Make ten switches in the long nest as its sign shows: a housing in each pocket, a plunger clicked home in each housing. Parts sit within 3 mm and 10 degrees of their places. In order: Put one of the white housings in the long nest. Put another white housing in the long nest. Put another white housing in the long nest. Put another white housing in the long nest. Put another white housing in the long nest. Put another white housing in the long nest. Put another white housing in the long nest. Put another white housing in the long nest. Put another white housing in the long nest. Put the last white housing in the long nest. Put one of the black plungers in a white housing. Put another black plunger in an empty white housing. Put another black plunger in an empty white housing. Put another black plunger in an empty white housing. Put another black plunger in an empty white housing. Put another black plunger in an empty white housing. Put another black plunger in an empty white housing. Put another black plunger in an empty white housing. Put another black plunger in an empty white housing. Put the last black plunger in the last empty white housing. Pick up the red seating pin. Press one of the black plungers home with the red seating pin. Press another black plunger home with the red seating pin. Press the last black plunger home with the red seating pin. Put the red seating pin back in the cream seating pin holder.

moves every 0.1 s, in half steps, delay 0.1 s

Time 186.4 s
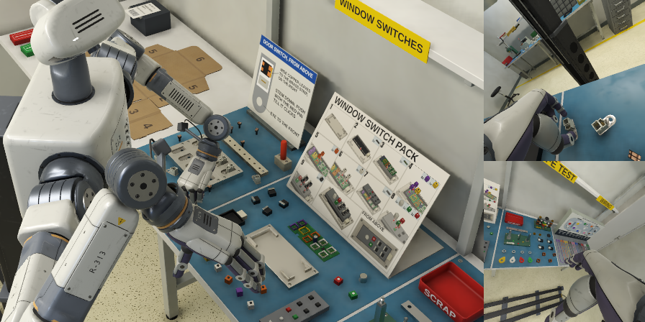C539 R488714450500600500600500495096t515488623i521606624m504606625r487607622l472604602e419723411 L463845633496600495555506583019t516476624i515430625m506457574r491460565l479461559e419759685

hold
Lt500496500i500505500
hold
Li500505500
Lt499497500i500505500
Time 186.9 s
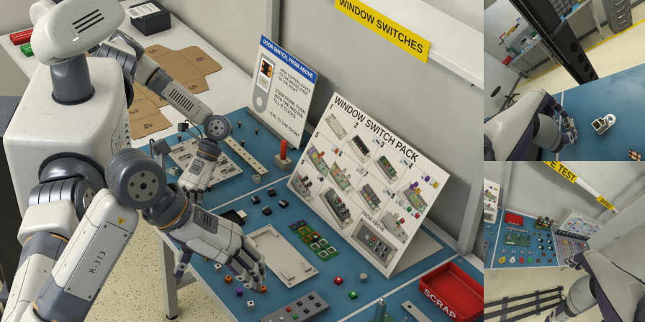C539 R488714450500600500600500495096t515488623i521606624m504606625r487607622l472604602e419723411 L463845633496600495555506583014t516474624i515433625m506457574r491460565l479461559e419759685

Lt499497500i500505500
Li500505500
Lt500500501
L500502500t501497499i501504498m500500499
L500494503500498500500t501495499i501506498m500500497r499500498l500499498
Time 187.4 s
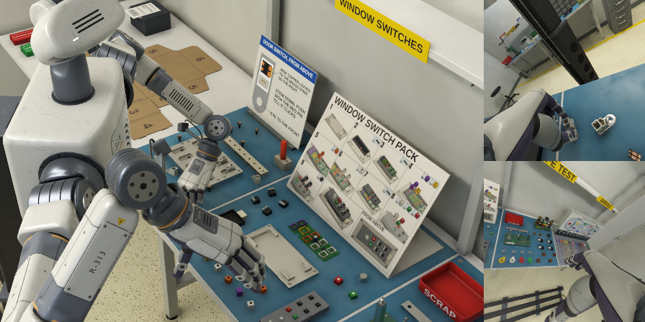C539 R488714450500600500600500495096t515488623i521606624m504606625r487607622l472604602e419723411 L463845633496600495555506583010t515472624i515438626m506456574r491460565l479461559e419759685

L500478506500494500500t501493498i501506498r500500497l501500497
L499464511500484500500m500500497l501500497e505438524
L497462521500472500500m500500497r500500497l501499498e508412530
L495470528500464500500t500494499m500500497l500499498e488420523
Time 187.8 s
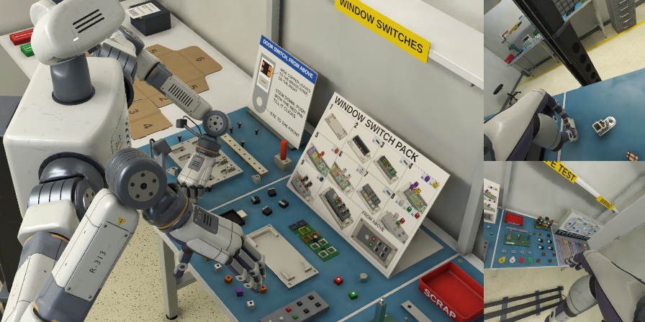C539 R488715450500600500600500495096t515488623i521606624m504606625r487607622l472604602e419723411 L463843634496600495553506585009t515471624i516439625m507456572r490460563l479461557e419754688

L495476531500458500500e444466503
L494484545499440498500m500500497r500499498l500499498e374526471
L490492562500420500500e323570434
L485500577500406500500e317592399
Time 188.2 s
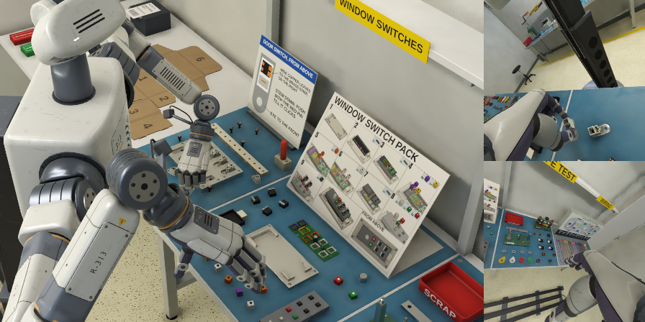C539 R488715450500600500600500495096t515488623i521606624m504606625r487607622l472604602e419724411 L462836640498600494524506597009t515471624i516439625m507456568r490460561l479460554e409746689

L486500576500404500500e345598377
L489502573503406500500e380600363
L492502570503406500500e415598357
L491502569501406502500e439570378
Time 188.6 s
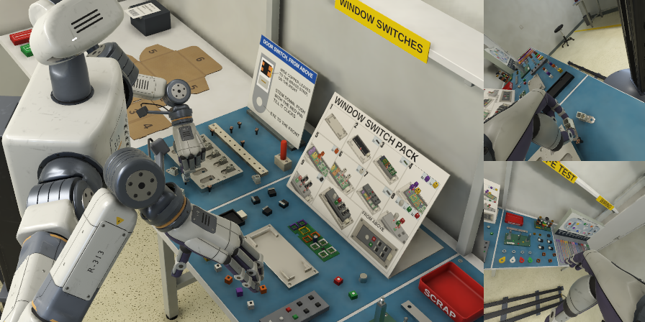C539 R487714450500600500600500495096t515488623i521606624m504606625r487607622l472604602e419724411 L459836656502600494460506591009t515471624i516439625m507456567r490459559l479459553e377764666

L491502569500408500500e453528416
L491502572501406502500e459508438
L492502570501408502500e467508441
L494502569502406499500
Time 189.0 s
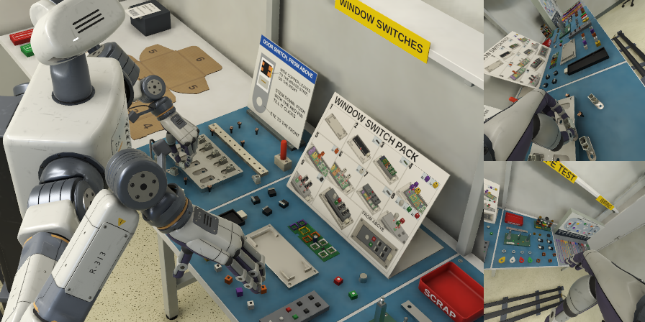C539 R487714450500600500600500495096t515488623i521606624m504606625r487607622l472604602e419723411 L457836670504600497413505549009t515471624i516439625m507456567r490459559l479459553e367772647

L497500569502406499500
L495500568502406499500
L495500568501408502500e517552435
L496504559502418499500
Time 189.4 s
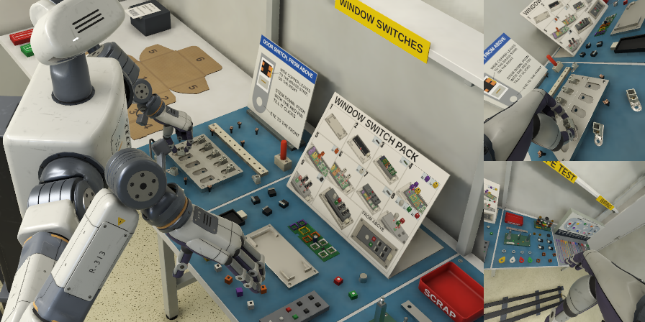C539 R488715450500600500600500495096t515488623i521606624m504606625r487607622l472604602e419723411 L454836684505600500401505487009t515471624i516439625m507456567r490459559l479459553e364776635

L500508548502432499500
L501514531500456500500
L505518514501478502500
hold
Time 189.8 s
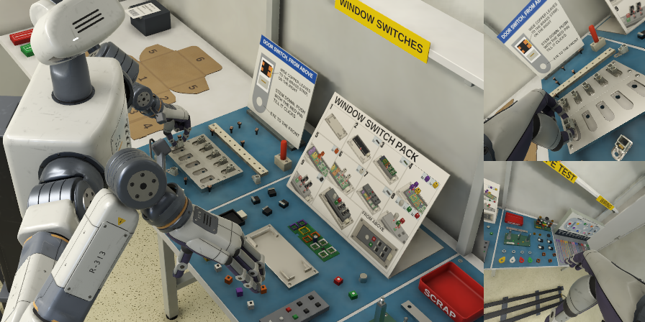C539 R488715450500600500600500495096t515488623i521606624m504606625r487607622l472604602e419724411 L453838694505600502418505443009t515471624i516439625m507456567r490459559l479459553e371787624

hold
L503500500
L503500500500500500500
hold
L503504500
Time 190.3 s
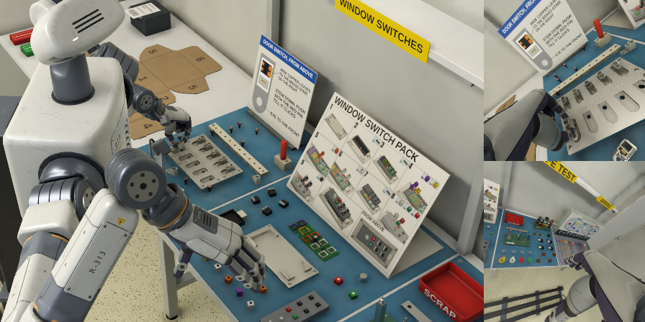C539 R487714450500600500600500495096t515488623i521606624m504606625r487607622l472604602e419724411 L453839695504600503420505441009t515471624i516439625m507456567r490459559l479459553e372789624

L503510500498498501500
L501514502
L501514502
L501514502
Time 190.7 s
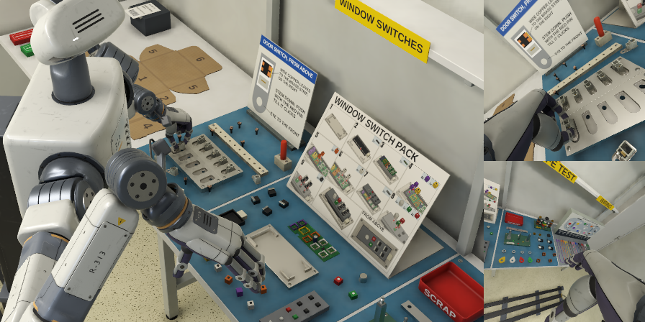C539 R488714450500600500600500495096t515488623i521606624m504606625r487607622l472604602e419724411 L454841695504600502420504440009t515471624i516439625m507456567r490459559l479459553e373789624

L500510500
L500506500
hold
Lt501493498i500505499r499499499
